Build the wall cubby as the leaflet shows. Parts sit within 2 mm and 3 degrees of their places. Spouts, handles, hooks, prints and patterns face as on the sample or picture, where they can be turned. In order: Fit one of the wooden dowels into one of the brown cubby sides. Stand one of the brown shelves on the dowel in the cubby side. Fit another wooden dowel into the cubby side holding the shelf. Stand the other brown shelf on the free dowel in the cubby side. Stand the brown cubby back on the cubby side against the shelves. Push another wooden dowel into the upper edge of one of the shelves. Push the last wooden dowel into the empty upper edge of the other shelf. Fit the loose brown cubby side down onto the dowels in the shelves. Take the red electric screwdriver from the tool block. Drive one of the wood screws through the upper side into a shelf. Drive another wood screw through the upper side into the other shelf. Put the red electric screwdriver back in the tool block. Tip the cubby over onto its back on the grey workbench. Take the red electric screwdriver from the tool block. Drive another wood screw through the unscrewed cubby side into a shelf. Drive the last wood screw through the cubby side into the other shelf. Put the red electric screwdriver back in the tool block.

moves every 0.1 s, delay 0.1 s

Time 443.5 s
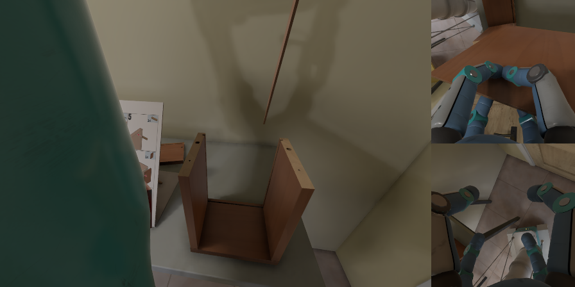C532 R617511227530582549456557431070t500458623i542500624m500542623r458500623e597460129 L526481321490599488462507592000t500507621i508500623m500493622r493500622e468447357 E557532

L494499498500519503500i468490471m498532472r531492474e503495498
L495499498500519503500i468490471m498532472r531492473e503493497
L495500497499519503500i468490471m498532472r531492473e502492497
L494500497499518503500i468490470m498532472r531492473e503491496
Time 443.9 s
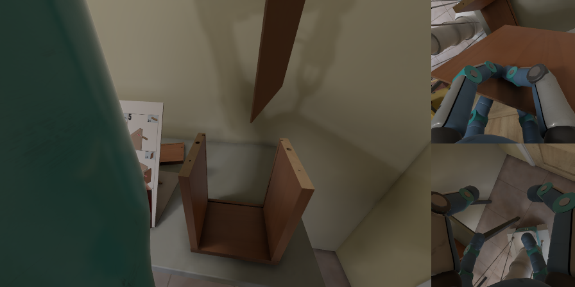C532 R617511227530582549456557431070t500458623i542500624m500542623r458500623e597460129 L523481320483598492490507599000t500507621i508500623m500493622r493500622e470444356 E557532

L494501497499518504500i468490471m498532472r531492474e502492497
L494501498498519504500i468490470m498532472r531492473e502491496
L495501498497519504500i468490471m498532472r531492473e504495497
L495501498497518504500i468490471m498532472r531492474e503496498
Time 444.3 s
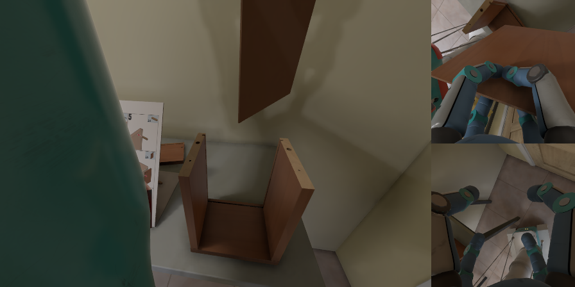C532 R617511227530582549456557431070t500458623i542500624m500542623r458500623e597460129 L521482319475597495518510598000t500507621i508500622m500493622r493500622e471441355 E557532

L494502498497518504500i468490471m498532472r531492474e503495497
L494502498497518504500i468490471m498532472r531492474e502492496
L494503497497518504500i468490471m498532472r531492474e503494497
L494503497496518505500i468490470m498532472r531492473e504497498
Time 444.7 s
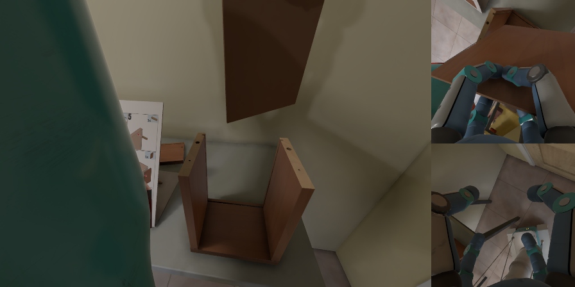C532 R617511227530582549456557431070t500458623i542500624m500542623r458500623e597460129 L519484319468595498543517589000t500507621i508500623m500493622r493500622e472439353 E557532

L494503498496518505500i468490471m498532472r531492474e504495497
L495502498497518504500i468490471m498532472r531492474e504495497
L494502497497518504500i468490471m498532472r531492474e504496497
L495502498497515504500i468490471m498532472r531492474e503495496
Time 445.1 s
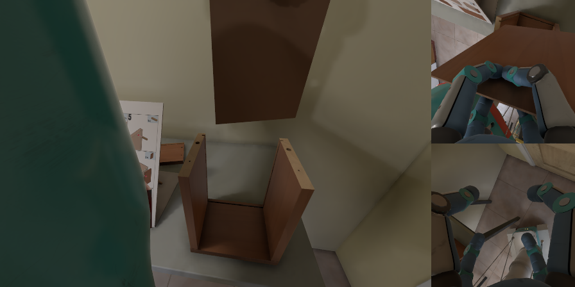C532 R617511227530582549456557431070t500458623i542500624m500542623r458500623e597460129 L516486318461592502564525573000t500507621i508500623m500493622r493500622e474437352 E557532

L496501498498511503500i468490470m498532472r531492473e502495497
L498500499499506501500i468490470m498532472r531492473
Li468490471m498532472r531492474
Li468490470m498532472r531492473
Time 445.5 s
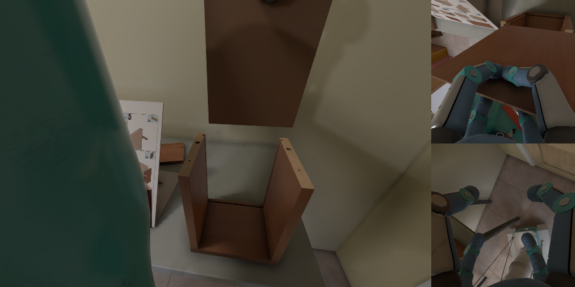C532 R618511227530582549456557431070t500458623i542500624m500542623r458500623e597460129 L515486318459591505572529563000t500507621i508500622m500493622r493500622e474436351 E557532

Li468490470m498532472r531492473
Li468490470m498532472r531492473
L498502500499500502500i468490470m498532472r531492473
L498506500498500503500i468490471m498532472r531492474
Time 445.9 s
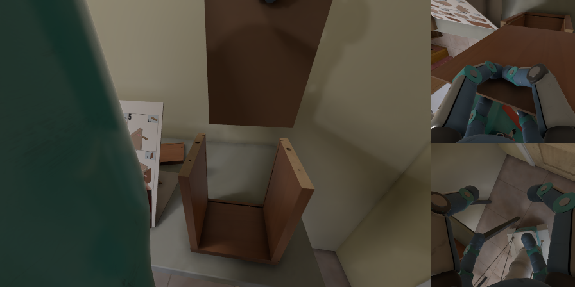C532 R617511227530582549456557431070t500458623i542500624m500542623r458500623e597460129 L515487318459591505572530563000t500507621i508500622m500493622r493500622e475436351 E557532

L498508500498500504500i468490471m498532472r531492474
L498508501498500504500i468490470m498532472r531492473
L498505501i468490470m498532472r531492473
Li468490470m498532472r531492473
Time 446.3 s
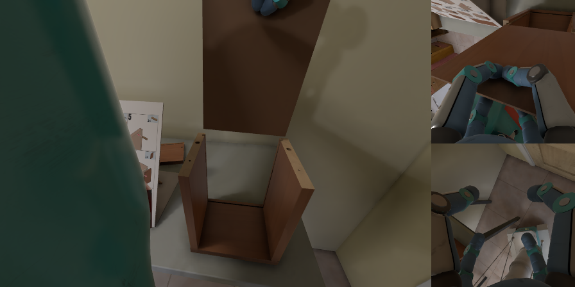C532 R617511227530582549456557431070t500458623i542500624m500542623r458500623e597460129 L514491318453588502570536562000t500507621i508500622m500493622r493500622e476439352 E557532

L499498499i468490470m498532472r531492473
Li468490470m498532472r531492473
Li468490470m498532472r531492473
Li468490470m498532472r531492473
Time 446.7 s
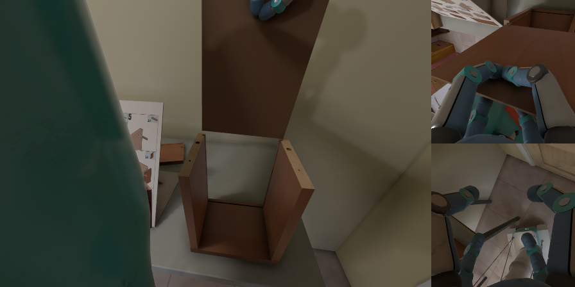C532 R617511227530582549456557431070t500458623i542500624m500542623r458500623e597460129 L514491318453588502570536562000t500507621i508500622m500493622r493500622e476439352 E557532

L500499499500501500500i468490470m498532472r531492473
Li468490470m498532472r531492473
Li468490470m498532472r531492473
Li468490470m498532472r531492473
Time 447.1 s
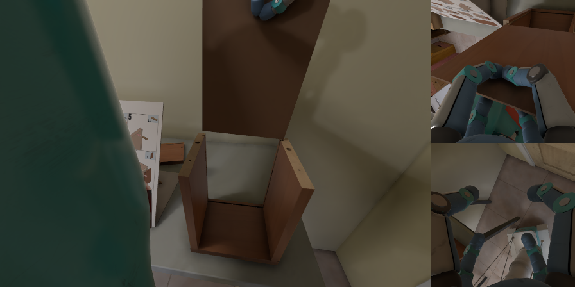C532 R617511227530582549456557431070t500458623i542500624m500542623r458500623e597460129 L514491318453588502571536561000t500507621i508500622m500493622r493500622e476439352 E557532

Li468490470m498532472r531492473
Li468490470m498532472r531492473
L499499499i468490470m498532472r531492473
L499500499i468490470m498532472r531492473
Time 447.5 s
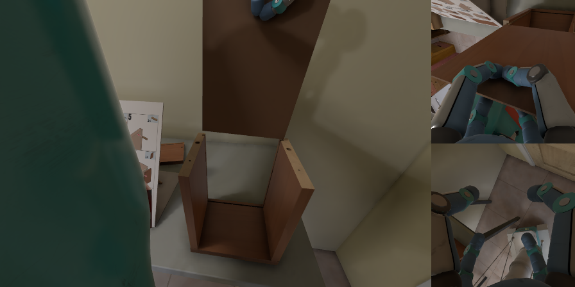C532 R617511227530582549456557431070t500458623i542500624m500542623r458500623e597460129 L514491318453588502571536561000t500507621i508500622m500493622r493500622e476439352 E557532

L499501499i468490471m498532472r531492474
L499501499i468490470m498532472r531492473
Li468490470m498532472r531492473
L499499500i468490470m498532472r531492473
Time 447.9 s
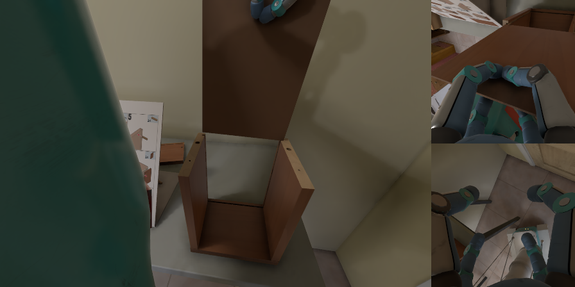C532 R617511227530582549456557431070t500458623i542500624m500542623r458500623e597460129 L514492318453588502571536561000t500507621i508500622m500493622r493500622e476439352 E557532

L499499500i468490470m498532472r531492473
Li468490470m498532472r531492473
Li468490471m498532472r531492474
L499500499i468490471m498532472r531492474
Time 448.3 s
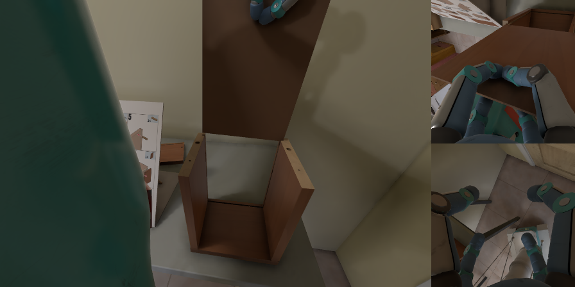C532 R617511227530582549456557431070t500458623i542500624m500542623r458500623e597460129 L514492318453588502571536561000t500507621i508500622m500493622r493500622e476439352 E557532

L499502499i468490470m498532472r531492473
Li468490470m498532472r531492473
L499500500i468490470m498532472r531492473
Li468490471m498532472r531492474
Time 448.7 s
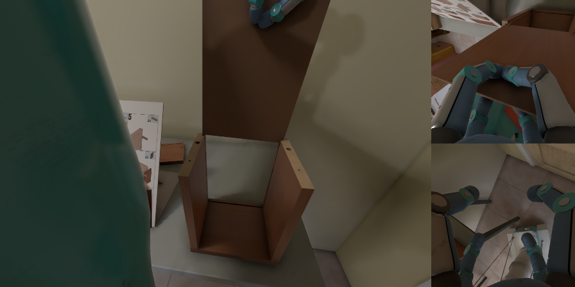C532 R617511227530582549456557431070t500458623i542500624m500542623r458500623e597460129 L514493318453588502571536561000t500507621i508500622m500493622r493500622e476440352 E557532

Li468490471m498532472r531492474
Li468490470m498532472r531492473
L499499499i468490470m498532472r531492473
L499501499i468490470m498532472r531492473
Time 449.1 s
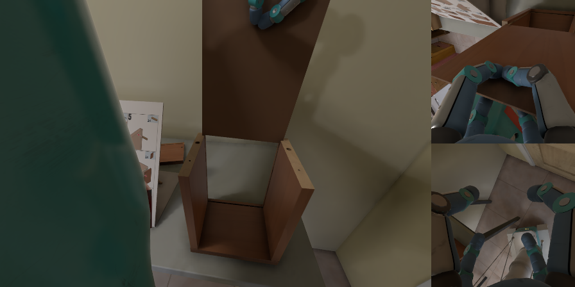C532 R617511227530582549456557431070t500458623i542500624m500542623r458500623e597460129 L514493318453588502571536561000t500507621i508500622m500493622r493500622e476440353 E557532

Lt499475479i468490470m498532472r531492474
Lt499475479i468490470m498532472r531492474
L500499499t499475479i468490470m498532472r531492474
Lt499475479i468490470m498532472r531492473
Lt499475479i468490470m498532472r531492473
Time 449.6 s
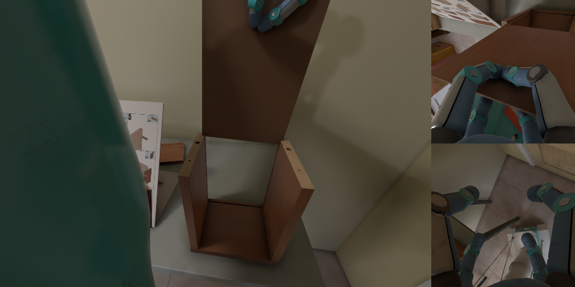C532 R617511227530582549456557431070t500458623i542500624m500542623r458500623e597460129 L514494318453588502571536561000t500507621i508500622m500493622r493500622e477440353 E557532

Lt499475479i468490470m498532472r531492473
Lt499475479i468490470m498532472r531492473
L499500500t499475479i468490470m498532472r531492474
L499501500t499475479i468490470m498532472r531492474
L499501499t499475479i468490470m498532472r531492474
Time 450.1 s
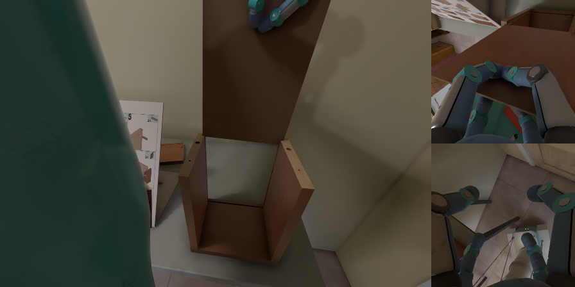C532 R617511227530582549456557431070t500458623i542500624m500542623r458500623e597460129 L514494318453588502571536561000t500507621i508500622m500493622r493500622e477441353 E557532

Lt499475479i468490470m498532472r531492474
Lt499475479i468490470m498532472r531492473
Lt499475479i468490470m498532472r531492473
L499499500t499475479i468490470m498532472r531492473
L497501501499500499500t499475479i468490470m498532472r531492473
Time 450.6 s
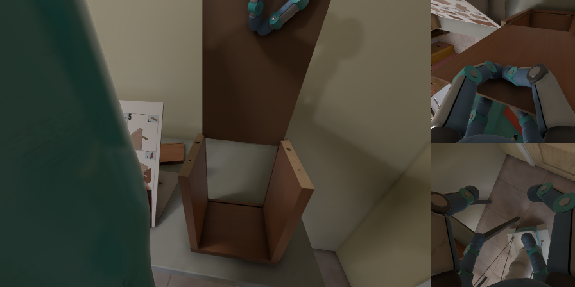C532 R617511227530582549456557431070t500458623i542500624m500542623r458500623e597460129 L514495318453588502571536561000t500507621i508500622m500493622r493500622e477441353 E557532

L495504501499500497500t499475479i468490470m498532472r531492474
L494505501499500497500t499475479i468490470m498532472r531492473
L494506500499500498500t499475479i468490470m498532472r531492473
L497508500499500498500t499475479i468490470m498532472r531492473
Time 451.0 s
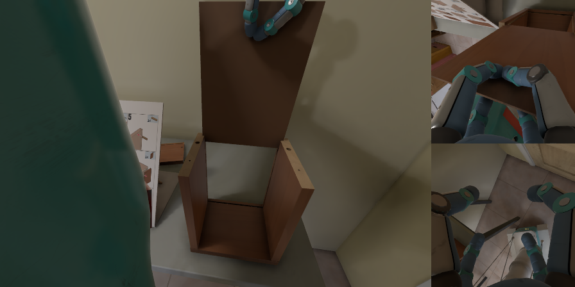C532 R617511227530582549456557431070t500458623i542500624m500542623r458500623e597460129 L513497318456590501572534560000t500507621i508500622m500493622r493500622e473442354 E557532

L498508500t499475479i468490470m498532472r531492473
Lt499475479i468490470m498532472r531492473
Lt499475479i468490470m498532472r531492473
Lt499475479i468490470m498532472r531492473
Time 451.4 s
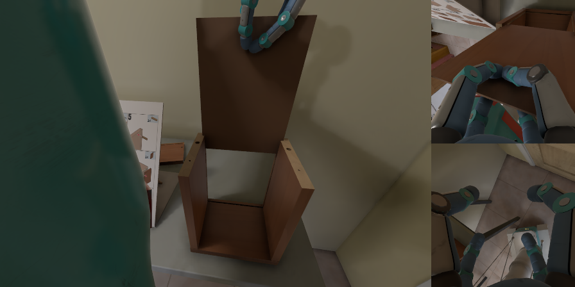C532 R617511227530582549456557431070t500458623i542500624m500542623r458500623e597460129 L512500319457590500572534560000t500507621i508500622m500493622r493500622e473443355 E557532

Lt499475479i468490470m498532472r531492473
L499501500t499475479i468490470m498532472r531492473
L499506500t499475479i468490470m498532472r531492473e501500500
L499510500t499475479i468490470m498532472r531492473
L500511500t499475479i468490470m498532472r531492473
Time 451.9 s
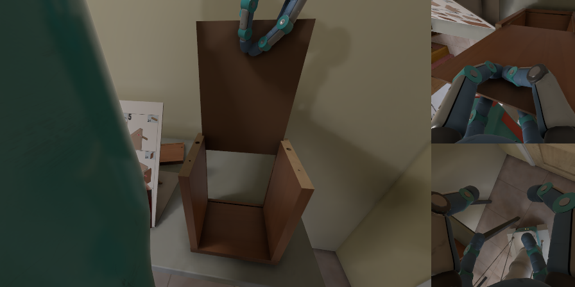C532 R618511227530582549456557431070t500458623i542500624m500542623r458500623e597460129 L512502319457590500572534560000t500507621i508500622m500493622r493500622e473444355 E557532

L500510500t499475479i468490470m498532472r531492474
L499504500t499475479i468490470m498532472r531492474
Lt499475479i468490470m498532472r531492474
Lt499475479i468490470m498532472r531492474
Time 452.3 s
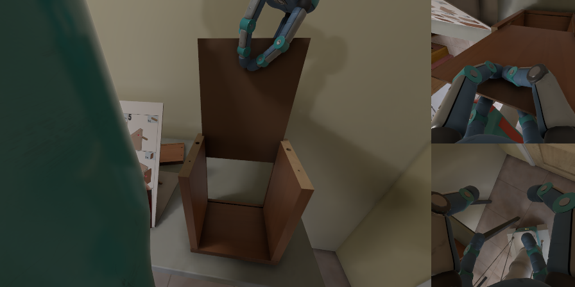C532 R617511227530582549456557431070t500458623i542500624m500542623r458500623e597460129 L512506319457590500572534560000t500507621i508500622m500493622r493500622e473445355 E557532

Lt499475479i468490470m498532472r531492474
L500503499t499475479i468490470m498532472r531492474
L500513499t499475479i468490470m498532472r531492474
L499522500t499475479i468490470m498532472r531492474
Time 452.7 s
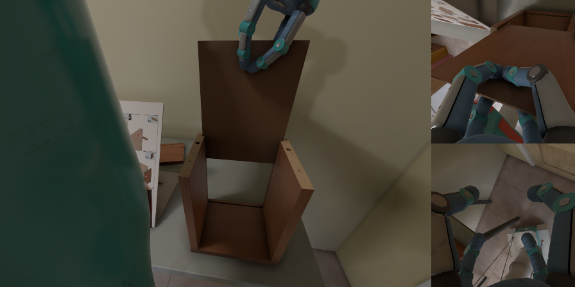C532 R617511227530582549456557431070t500458623i542500624m500542623r458500623e597460129 L512510319457590500572534560000t500507621i508500622m500493622r493500622e474447356 E557532

L499527500t499475479i468490470m498532472r531492473
L499529499t499475479i468490470m498532472r532492473
L499529499t499475479i468490470m498532472r532492473e507512501
L499528499i468490471m498532472r531492475
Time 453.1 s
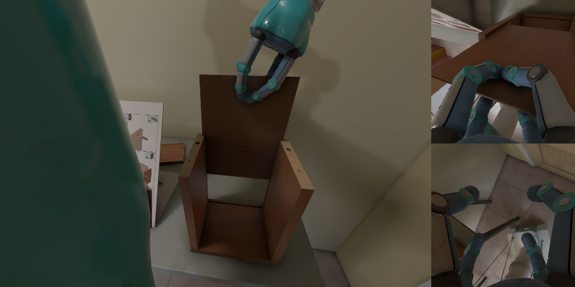C532 R617511227530582549456557431070t500458623i542500624m500542623r458500623e597460129 L512523319457590500572534560000t500507621i508500622m500493622r493500622e476453357 E557532

L500528499i468490471m498532472r530491476
L499529500t499475479i468490470m498532472r530491475
L499529500i468490471m498532472r531492474
L499527499501500500500t499475479i468490470m498532472r531492474
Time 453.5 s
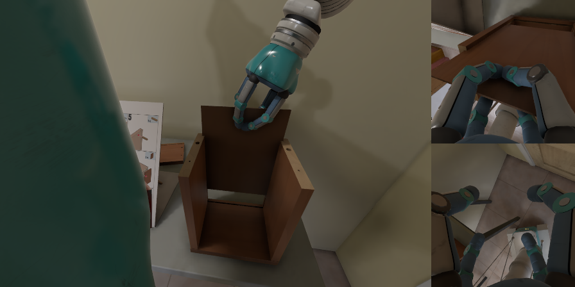C532 R617511227530582549456557431070t500458623i542500624m500542623r458500623e597460129 L512536319457590500572534560000t500507621i508500623m500493622r493500622e479460357 E557532

L499524499i468490471m498532472r530491475
L499518499i468490471m497532472r530491476
L499508500i468490471m497532472r530491475
Li468490471m497532472r530491475
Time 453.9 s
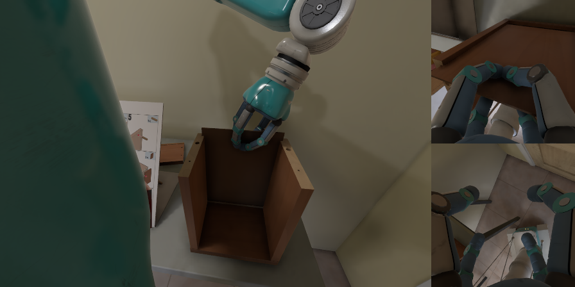C532 R617511227530582549456557431070t500458623i542500624m500542623r458500623e597460129 L512543319457590501572534561000t500507621i508500623m500493622r493500622e481465357 E557532

L499498499t499475479i468490470m497532472r530491475
Lt499475479i468490470m497532472r530491475
L500500499i468490471m497532472r530491475
L500502500i468490471m497532472r530491475
L499504500i468490471m497532472r530491475
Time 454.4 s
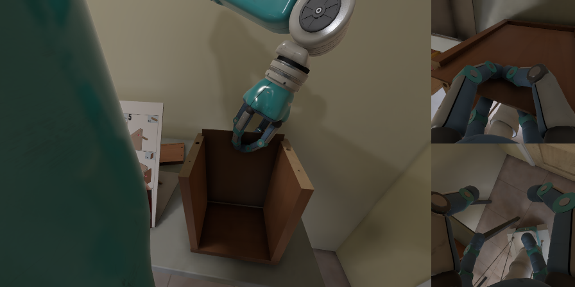C532 R617511227530582549456557431070t500458623i542500624m500542623r458500623e597460129 L512544319457590501572534561000t500507621i508500622m500493622r493500622e481465357 E557532

L499505499i468490471m497532472r530491475
L499504499i468490471m497532472r530491475
Li468490471m497532472r531492474
Li468490471m497532472r529491476
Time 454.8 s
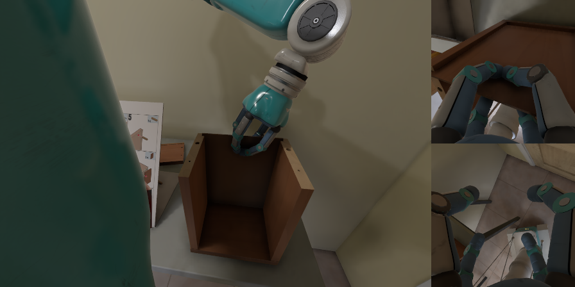C532 R617511227530582549456557431070t500458623i542500624m500542623r458500623e597460129 L512546318457590501572534561000t500507621i508500622m500493622r493500622e482466357 E557532

Li468490471m497532472r529491476
Li468490471m497532472r529491476
L499501500i468490470m497532472r530491475
L499504500i468490471m497532472r530491476
L499506500i468490471m497532472r529491476
Li468490471m497532472r529491476
L499506500t500476482i466500468m500534467r533500469
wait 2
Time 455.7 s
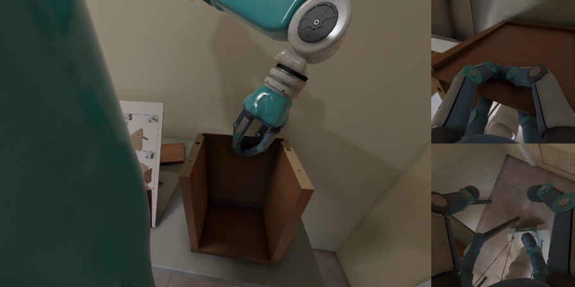C532 R617511227530582549456557431070t500458623i542500624m500542623r458500623e597460130 L512546319457590501572534560000t500507621i508500622m500493622r493500622e482467357 E557532

L499503500t500485490i476500483m500524483r523500484e502498499
L499499500500500500500t500497498i495500498m500505498r504500498e503497498
L499499499t500501500i501500500m500499500r499500500
Lt500502500i503500500m500498500r498500500
